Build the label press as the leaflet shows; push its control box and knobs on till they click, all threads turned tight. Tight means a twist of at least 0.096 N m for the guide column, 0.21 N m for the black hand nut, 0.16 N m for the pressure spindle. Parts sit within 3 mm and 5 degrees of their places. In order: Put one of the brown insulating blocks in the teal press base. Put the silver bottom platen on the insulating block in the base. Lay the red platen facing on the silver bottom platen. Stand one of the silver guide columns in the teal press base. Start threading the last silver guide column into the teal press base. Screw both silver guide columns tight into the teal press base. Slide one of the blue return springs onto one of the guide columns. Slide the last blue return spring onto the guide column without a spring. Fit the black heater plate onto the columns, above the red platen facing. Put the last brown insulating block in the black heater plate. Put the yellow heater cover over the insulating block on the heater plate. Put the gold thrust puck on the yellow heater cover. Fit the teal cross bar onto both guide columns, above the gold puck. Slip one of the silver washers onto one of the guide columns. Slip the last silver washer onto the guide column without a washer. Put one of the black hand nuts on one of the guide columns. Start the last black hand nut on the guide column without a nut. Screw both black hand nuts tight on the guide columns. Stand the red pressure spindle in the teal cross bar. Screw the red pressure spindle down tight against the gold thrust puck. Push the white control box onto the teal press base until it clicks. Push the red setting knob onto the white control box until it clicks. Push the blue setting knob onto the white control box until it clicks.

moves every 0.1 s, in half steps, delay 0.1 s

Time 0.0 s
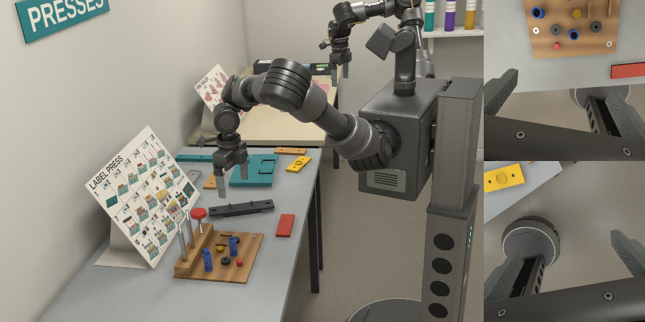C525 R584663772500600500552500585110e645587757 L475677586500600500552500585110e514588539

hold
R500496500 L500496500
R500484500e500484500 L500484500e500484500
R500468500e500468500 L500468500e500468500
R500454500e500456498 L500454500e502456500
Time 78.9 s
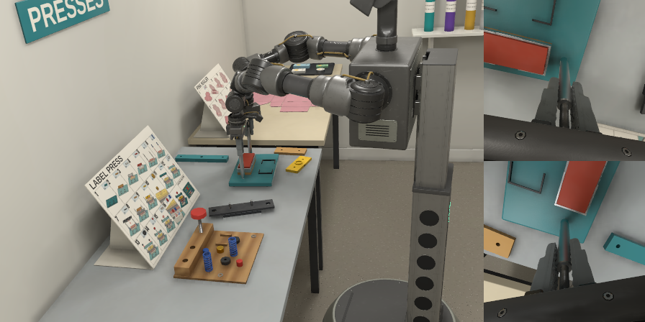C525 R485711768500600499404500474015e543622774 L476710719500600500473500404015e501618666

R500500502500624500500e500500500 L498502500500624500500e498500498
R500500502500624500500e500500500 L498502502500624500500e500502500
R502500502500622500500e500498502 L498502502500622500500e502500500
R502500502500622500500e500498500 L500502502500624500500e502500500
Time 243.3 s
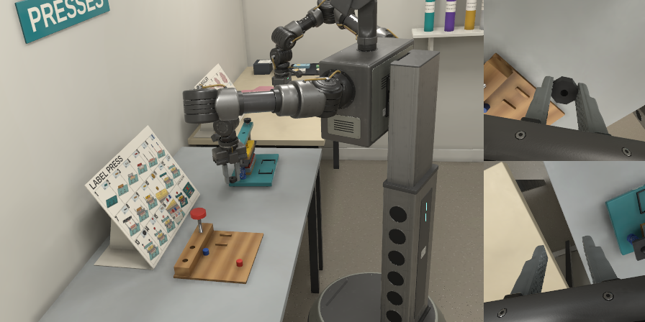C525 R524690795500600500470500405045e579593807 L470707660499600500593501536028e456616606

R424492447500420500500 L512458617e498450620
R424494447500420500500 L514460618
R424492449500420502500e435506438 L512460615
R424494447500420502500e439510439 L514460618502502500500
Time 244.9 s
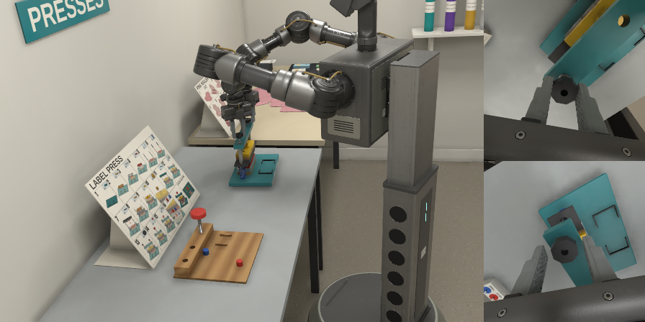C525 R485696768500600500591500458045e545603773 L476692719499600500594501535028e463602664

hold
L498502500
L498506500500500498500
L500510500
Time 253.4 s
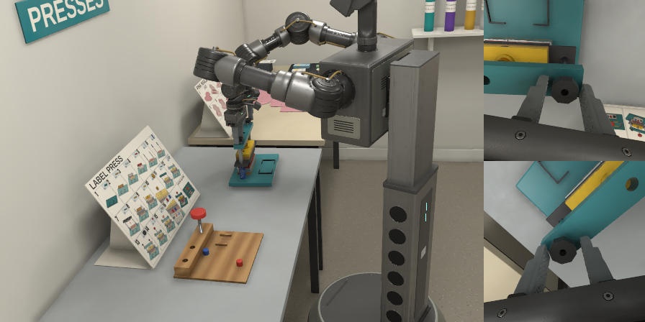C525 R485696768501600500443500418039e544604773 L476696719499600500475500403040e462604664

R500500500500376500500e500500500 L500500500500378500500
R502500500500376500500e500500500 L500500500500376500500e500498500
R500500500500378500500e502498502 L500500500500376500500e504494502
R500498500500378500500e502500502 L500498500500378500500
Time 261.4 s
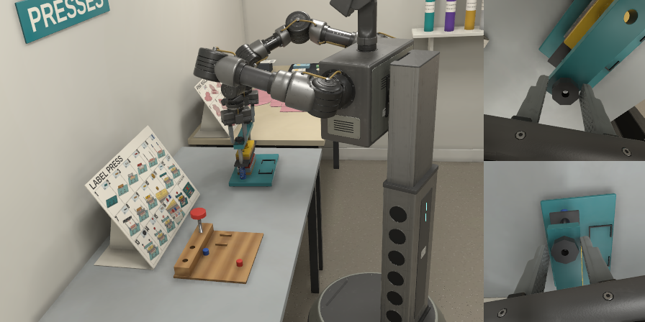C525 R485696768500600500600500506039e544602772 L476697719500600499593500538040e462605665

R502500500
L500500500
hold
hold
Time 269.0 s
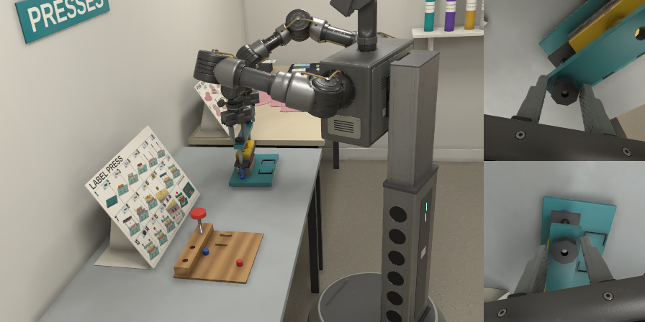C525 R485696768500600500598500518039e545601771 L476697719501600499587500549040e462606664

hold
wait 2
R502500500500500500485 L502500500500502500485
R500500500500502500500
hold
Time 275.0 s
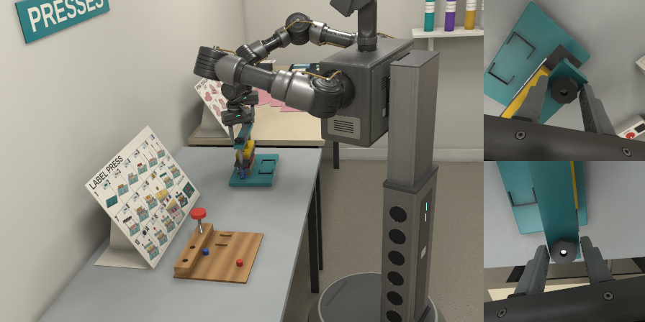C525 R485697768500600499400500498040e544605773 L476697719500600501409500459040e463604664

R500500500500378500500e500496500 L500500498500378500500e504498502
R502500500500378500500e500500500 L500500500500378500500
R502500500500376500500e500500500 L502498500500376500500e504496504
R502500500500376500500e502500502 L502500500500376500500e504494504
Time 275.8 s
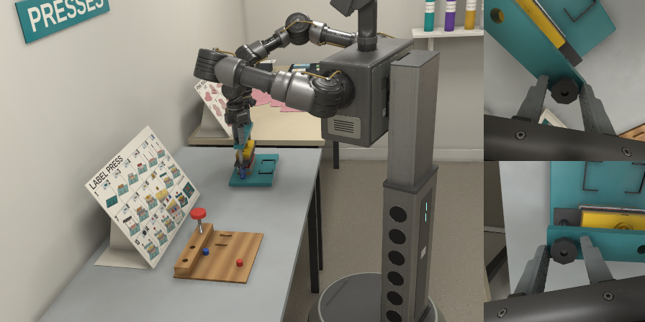C525 R485697768501600500522500403040e544604773 L476697719499600500547500412040e462605665

R500498500500386500500
R502500500500426500500e500496498
R500500500500472500500
hold
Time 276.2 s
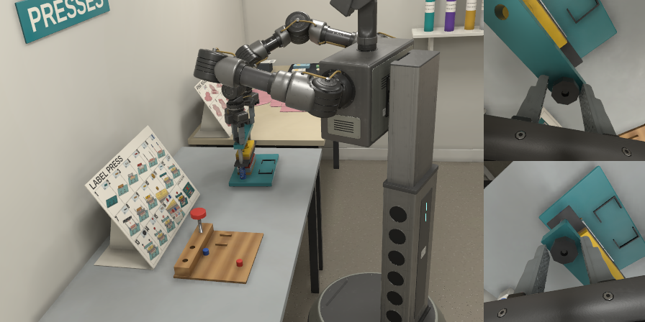C525 R485697768500600501583500444040e544603772 L476697719499600500549500413040e462605665

R500500500500500500500
R502500500500500500485 L500500500500500500485
hold
R500498500500502500500 L500500498500502500500
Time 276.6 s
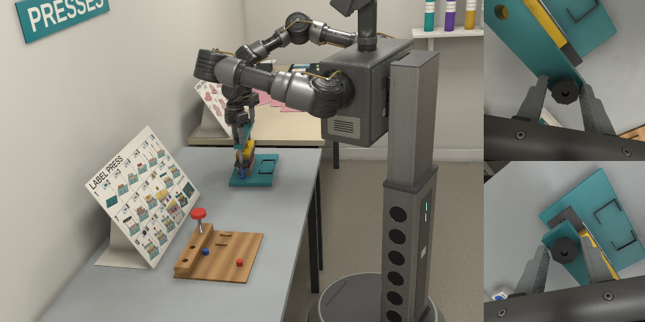C525 R485697768500600500584500446040e544604773 L476697719499600500549500413040e462605665

hold
R500500500500508500500 L500500500500506500500
R500500500500532500500 L500500500500528500500
R500500500500562500495 L500500500500554500495
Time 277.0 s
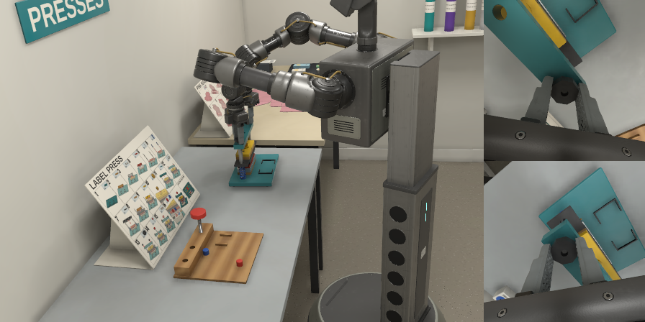C525 R485697768500600500583500444029e544604773 L476697719499600500547500412029e462605665

R500500498500592500500 L500500500500586500500e508482505
R500500498500612500500 L500500500500610500500
R500500500500620502500 L500500500500620500500
R498500500500622500500e499518506 L500500500500624500500
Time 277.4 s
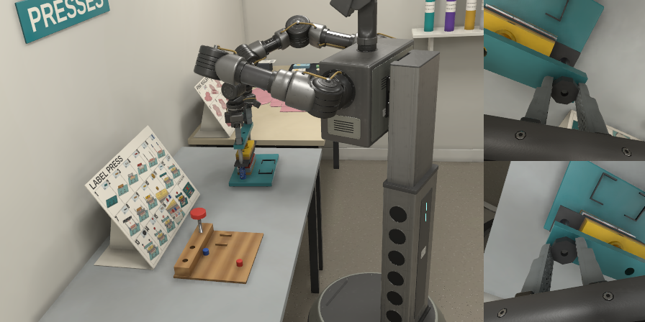C525 R485697768501600500536500407029e544608774 L476697719499600500493500400029e463602665

R498500500500624500500e498508500 L500500500500624500500
R500500500500624500500e500504502 L500500500500624500500
R498500500500622500500e502500502 L500500500500622500500
R498500500500624500500e500500500 L500500500500624500500
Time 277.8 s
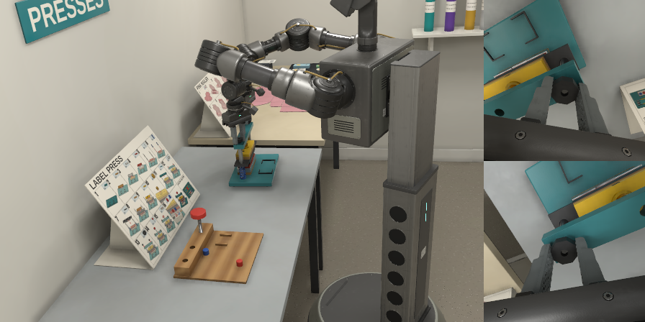C525 R485697768501600500451500413029e544611775 L476698719500600501418500443029e465599666

R498500500500624500500e502500502 L500500500500624500500
R498500500500624500500e502500502 L500500500500624500500
R498500500500622500500e502498502 L498500500500624500500e502494500
R498500500500624500500e502500502 L498500500500622500500
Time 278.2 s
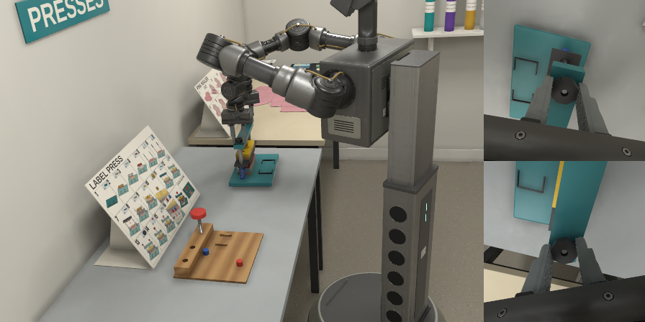C525 R485697768500600500401500483029e544611776 L476698719500600501404500528029e467595667

R498500500500622500500e502502502 L498500500500602500500e498502498
R500500500500620500500e502498502 L498500500500584500500e496506496
R500500500500604500500 L498500500500566500500
R500500500500586500500e502498502 L498500500500550500500
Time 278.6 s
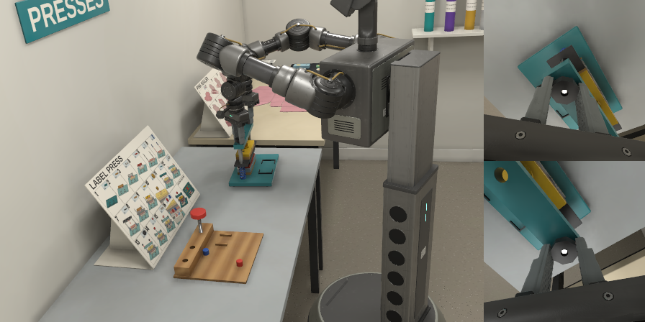C525 R485697768500600500425500566029e544611776 L476698719501600500450500586029e467595667

R500500500500566500500 L498500500500534500500
R500500500500550500500 L498500500500524500500
R500500500500534500500 L498500500500514500500
R500500500500524500500e500498500
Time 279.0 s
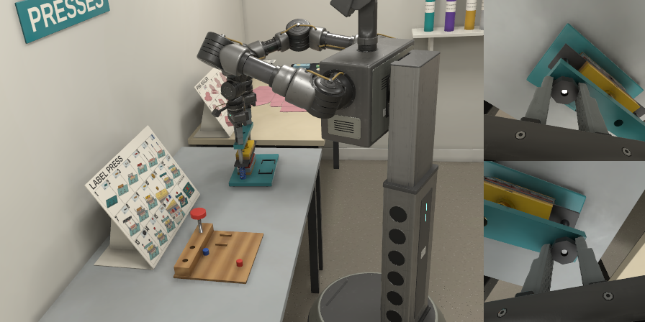C525 R485697768500600500466500594029e544611776 L476698719501600500475500597029e467594667

R500500500500514500500
hold
hold
L498500500500506500500
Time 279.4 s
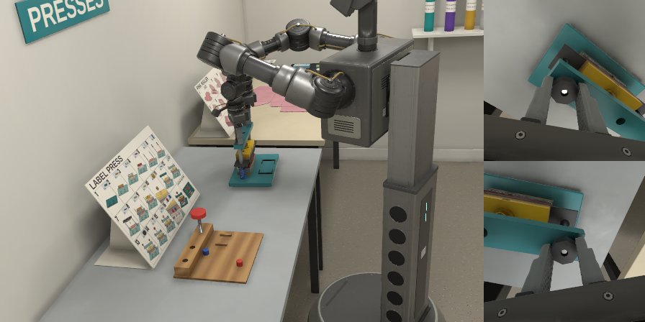C525 R485697768500600500476500597028e544611776 L476698719501600500477500597029e467594667

L498500500500510500500
L498500500500514500500
L498500500500514502500
hold
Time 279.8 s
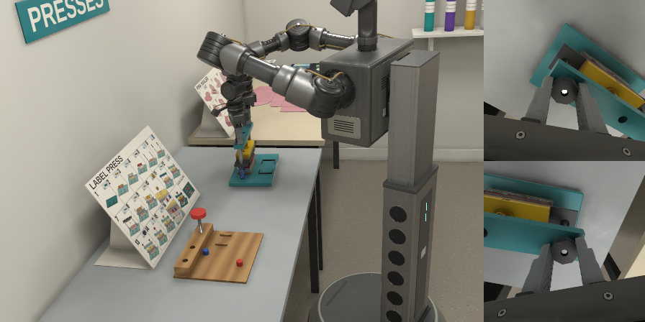C525 R485697768500600500476500597028e544611776 L476698719501600500482500598029e467594667

hold
R500500500500502500513 L498500500500504500540
L498500500500502500540
L498500500500502500540
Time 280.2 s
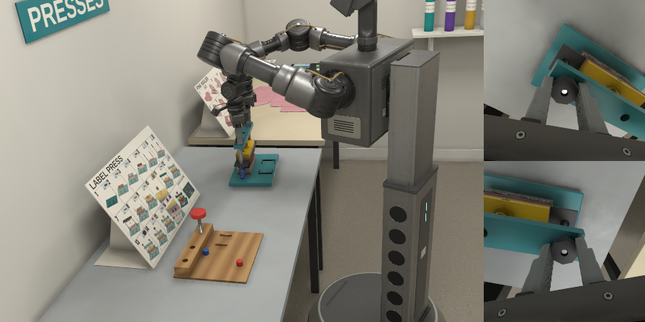C525 R485697768500600500476500597028e544611776 L476698719501600500486500599029e468594668

R500500500500500500500 L500500500500502500537
hold
hold
R500496500 L500496500
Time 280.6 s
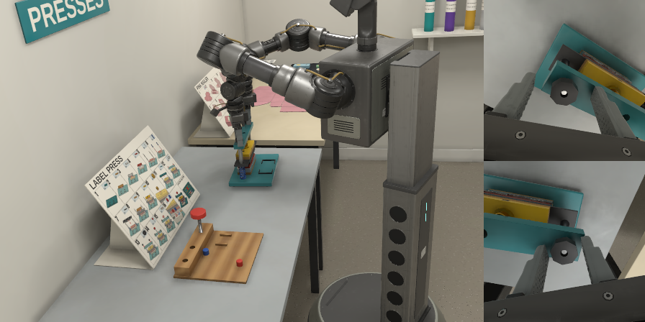C525 R485697768500600500477500597041e544611776 L476698719501600500487500599072e468594668

R500488500 L500486500
R502476500 L498474498500498500500
R517460508e517456512 L494460481500492500500
R539454517e535444533 L487456459500482500500
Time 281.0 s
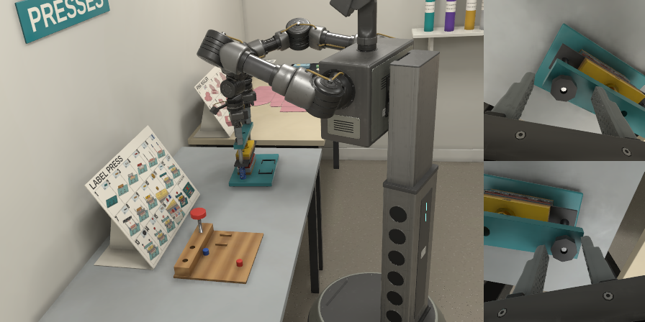C525 R485695769500600500477500597041e545610776 L476695719501600500486500599072e468592667

R572468532e558456569 L476474426500468500500
R597492542e576478595 L466500401500456500500e457520396
R608504553e588490602 L458516384500450500500
R610506554e590492592 L456520380500448500500e463542374
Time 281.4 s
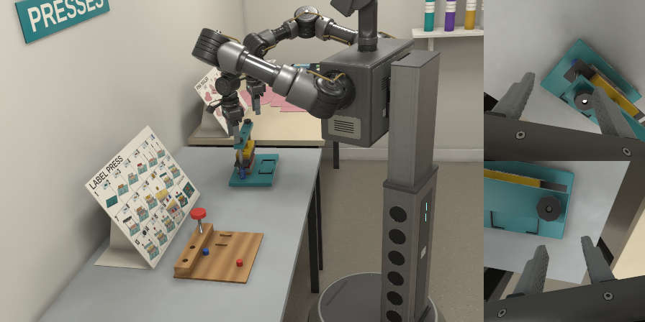C525 R498689775499600500477500597041e556601789 L471690705501600501466500594072e463590651

R612504552e593492580 L456518378500446500500e473544371
R612504550e594494570 L458516378500448500500
R612506552 L458518378498448500500
R612506552 L456518378498448500500
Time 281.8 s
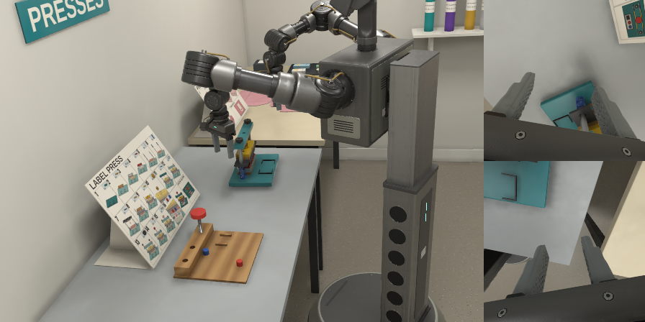C525 R521690786499600500477500597041e575599807 L462694680501600502433499574072e458598624

R610506552 L456518382498448500500
R610506552 L454518378498446502500
R597504544e596502532 L456518378500446502500e534532388
R579502537 L458516378500448500500
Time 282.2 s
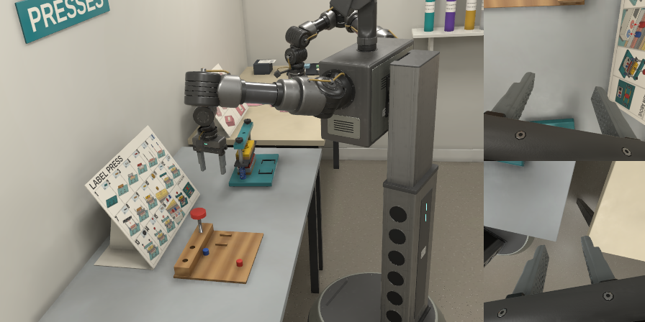C525 R544691797499600500477500597041e598601819 L453698654500600501410500543072e461606598

R556502525 L456516380500448500500
R535502515 L458520386498450500500
R513500507 L466530409498460500500
L474538433498472502500
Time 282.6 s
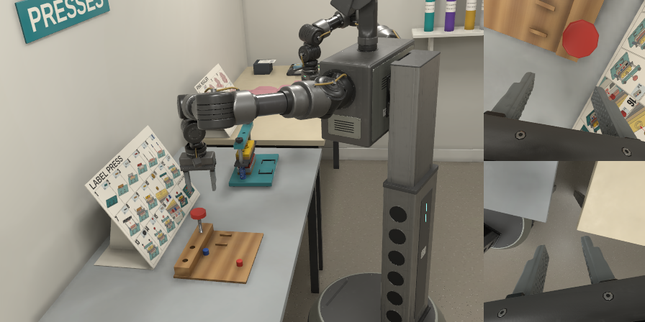C525 R557691802499600500477500597041e611602822 L444701629500600502400500507072e469614577

L485536467498486502500
L495530490
L500518502
L500506502
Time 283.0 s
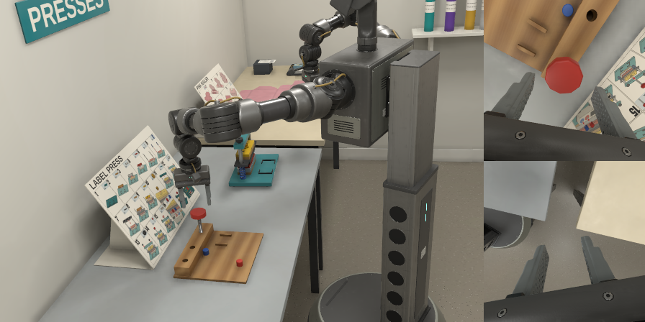C525 R558691803500600500477500597041e612602822 L441709620500600501400500494072e472619572

hold
hold
R500500500 L500510498500498500500e500510498
L502520498e498518502
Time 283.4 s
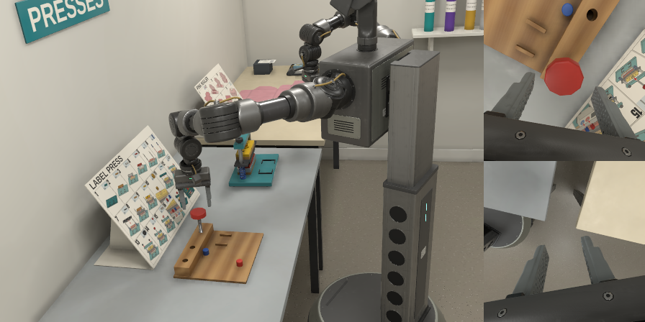C525 R558691803500600500477500597041e612602822 L441710620500600501400500494072e472620573

L502534498500498500500e498520500
L500540500e496520502
L500534500e496518506
L500524500e498512502
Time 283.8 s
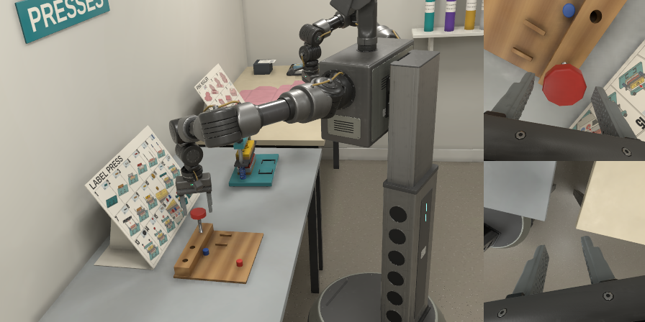C525 R558692803500600500477500597041e612602822 L441716620500600500400500493072e471623573

L500512500
hold
hold
hold
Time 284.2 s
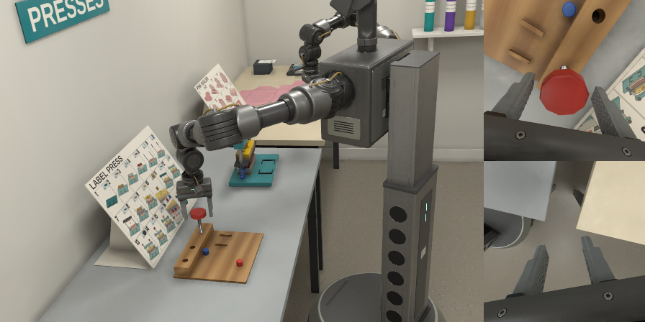C525 R557691803500600500477500597041e612602822 L441719620500600500400500493072e471625573

L500500500500498500460
L500500500500498500460
L500500500500500500460
L500500500500500500460
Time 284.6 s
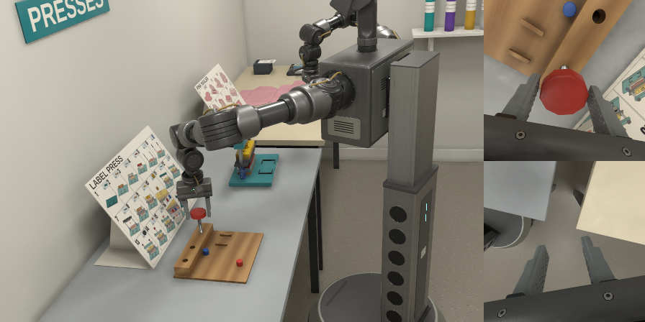C525 R557691803500600500477500597041e612602822 L441719620500600500400500492053e471625573

L500500500500500500490
L500500500500500500490
L500500500500500500490
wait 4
L500486500
L500470500
L500446500
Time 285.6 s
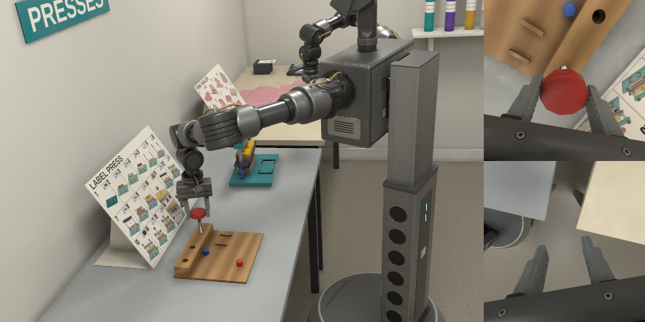C525 R557692803500600500477500597041e612602822 L441718620500600500400500492052e471625573

R502500500 L504430504500498500500
L508426523500488500500
L512432547498476500500
L518446574498462500500
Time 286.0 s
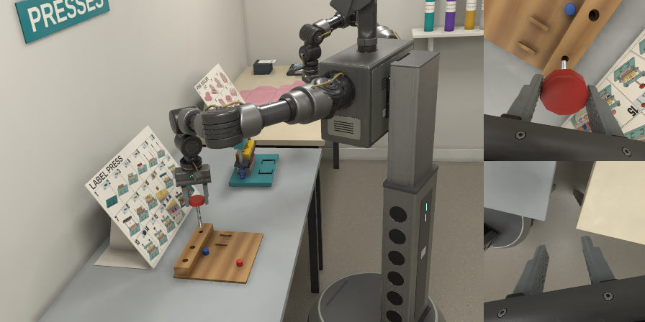C525 R558691803500600500477500597041e612602822 L441706622499600501401500488052e472622572

L524458594500452498500e464450565
L529464609500442498500e461440581
L532460617500436500500e461436599
L534460621500434500500e467440608
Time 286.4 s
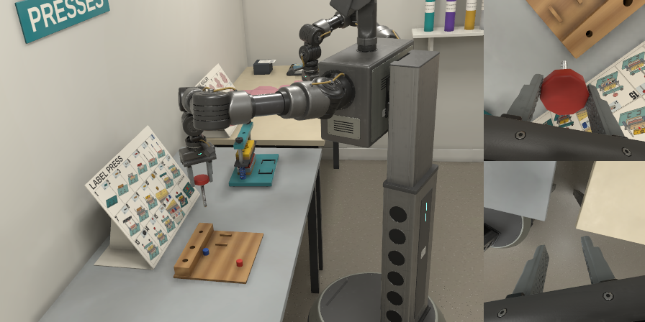C525 R557692803500600500477500597041e612602822 L446696640500600500410500457052e465612585

L533460625502434500500e473448608
L532460623502434500500e482448613
L532460621500434500500e492442618
L532458623500432500500e500448622
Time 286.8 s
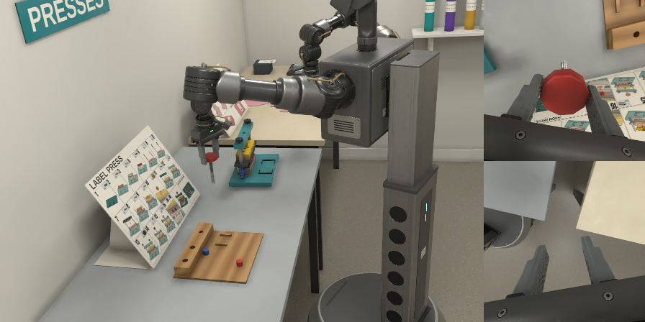C525 R558692803500600500477500597041e612602822 L453688666499600500439499420052e459601608

L532458623502432500500e504464615
L532460621502434500500e512466613
L532460619500434500500e524458614
L532458621500434500500e532464615
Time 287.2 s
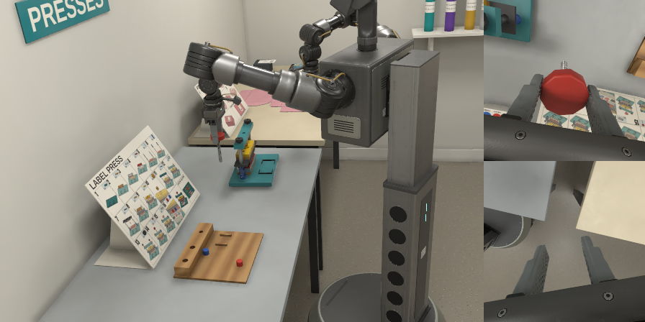C525 R558692803500600500477500597041e612602822 L459679692500600500484499401052e460591633

L534460623502434500500e537474612
L538462624502432500500e547474612
L540466622500432500500e553480613
L550476615500432500500e557490609
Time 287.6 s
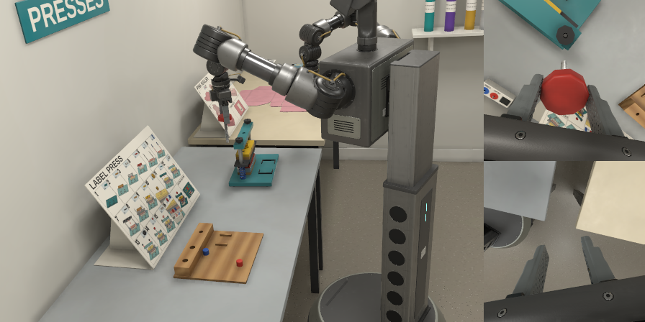C525 R558692803500600500477500597041e612602822 L465672714500600500525500403052e468585658

L559490605502436500500e558496597
L553504585502446500500e547506578
L543514562502460500500
L523524532500476500500
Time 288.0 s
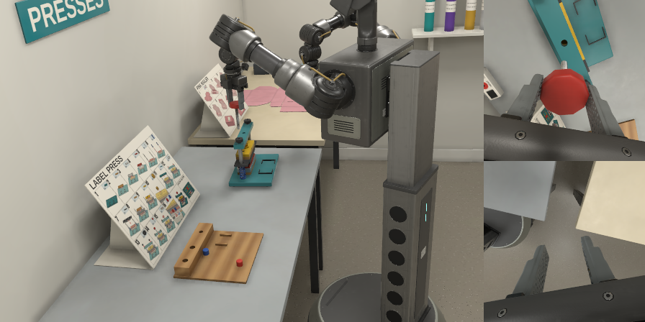C525 R558692803500600500477500597041e612602822 L477669740500600500570500428052e480584679

L507528511
L500518500
L500506498
hold
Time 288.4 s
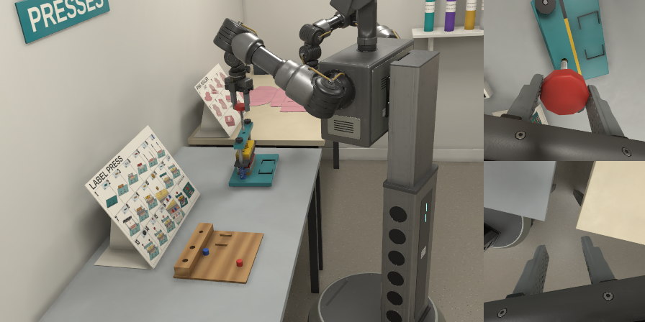C525 R557692803500600500477500597041e612602822 L480674744500600499577500436052e481588684

hold
hold
L500502500
L500506498
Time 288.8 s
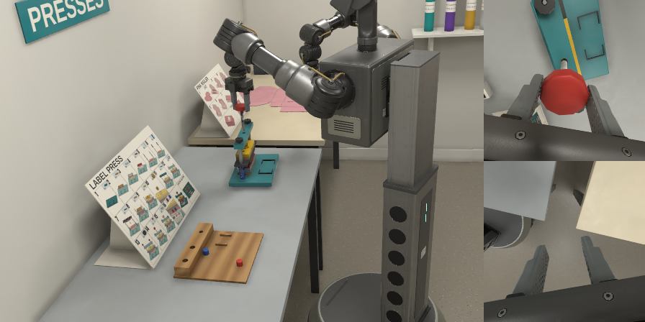C525 R558692803500600500477500597041e612602822 L481674744500600499577500436052e481588684

L500510498
L500510500
L500508500
L500508500
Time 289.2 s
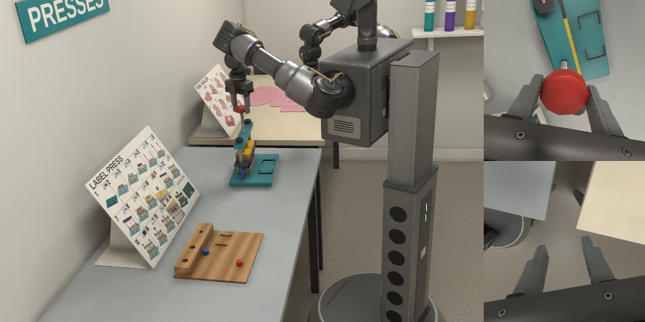C525 R558692803500600500477500597041e612602822 L481676744500600499577499436052e480589684

L500510498
L500510498
L500510500
L500510500
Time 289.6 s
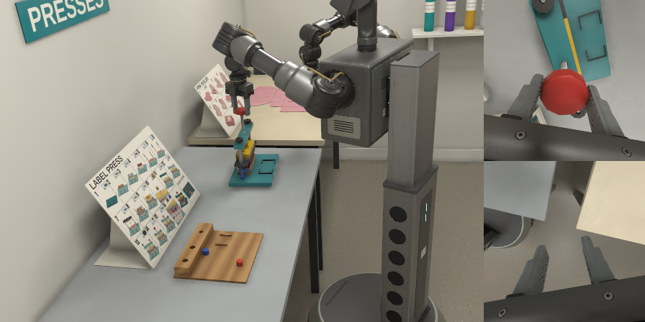C525 R558692803500600500477500597041e612602822 L480678744500600500577500436052e480591684

L502510500
L502510500
L500510500
L500508498
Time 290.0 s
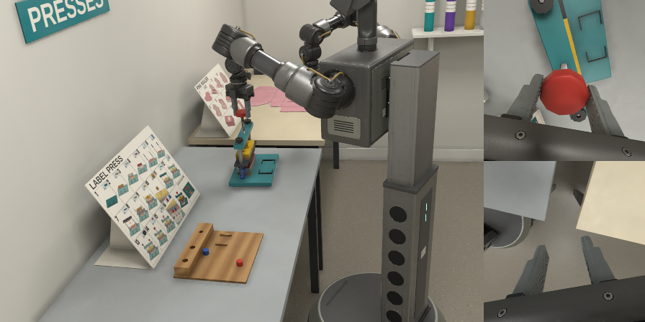C525 R558692803500600500477500597041e612602822 L481680744500600499577500436052e479592685

L500508498
L500510500
L500510500
L500510500
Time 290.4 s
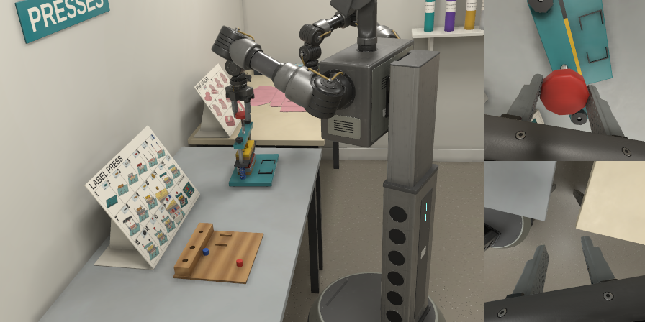C525 R558692803500600500477500597041e612602822 L480683744500600500577500436052e479594685

L500510500
L500510498
L500508498
L500508498
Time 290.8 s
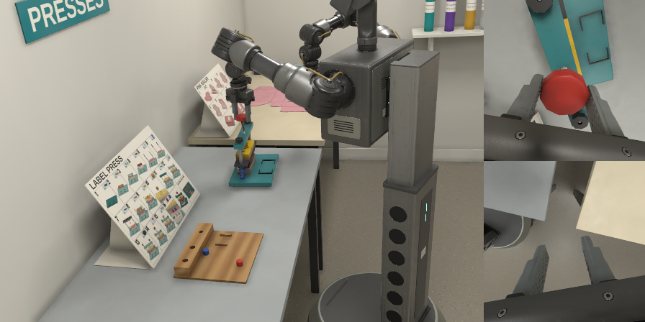C525 R558692803500600500477500597041e612602822 L481685744500600499577500436052e478595685

hold
hold
L500502500502528500504
L500502500502558500500
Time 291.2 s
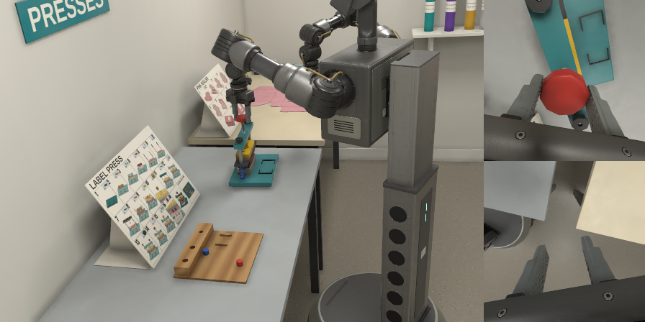C525 R558692803500600500477500597041e612602822 L481686744500600500576500435052e478596685

L500502500502590502500e510480501
L500502498502610502500
L500502498502622500500e516470501
L500502498502624500500
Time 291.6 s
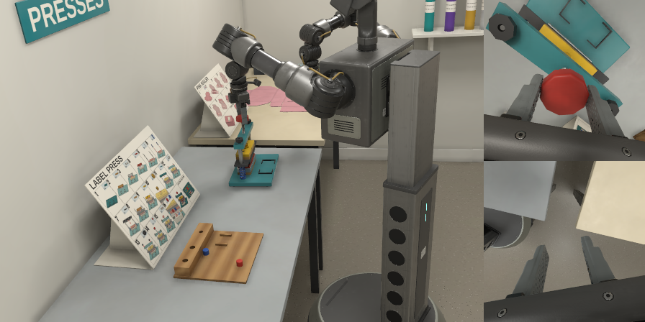C525 R558692803500600500477500597041e612602822 L481686744500600500519500402053e480592685

L500502498502624500500e512482501
L500502498502624500500e504494498
L500502498502624500500e498500498
L500502498502624498500e494504497
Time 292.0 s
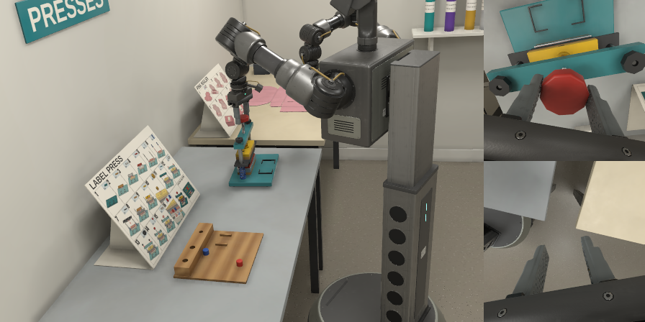C525 R558692803500600500477500597041e612602822 L481686744500600500435500424053e483588686

L500502498502624498500e494504497
L500502498500624498500e498502500
L500502498500622498500e498504500
L500502498500622498500e498504500
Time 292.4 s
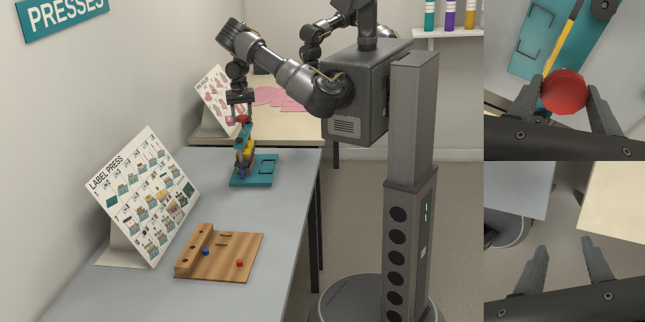C525 R558692803500600500477500597041e612602822 L480686744500600500400500503053e483588686

L500502498500624498500e500502502
L500502498498622498500e500502502
L500502498498622498500e500504502
L500502498498624500500
